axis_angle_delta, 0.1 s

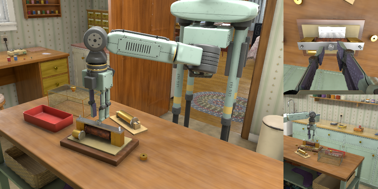R 775 -203 966, 1 0 -100, 3 100 0, 30. Base. Camera 1394 254 1331, -84 -41 -36, -44 90 2

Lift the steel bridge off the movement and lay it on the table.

position: 0.0 0.0 -1.4
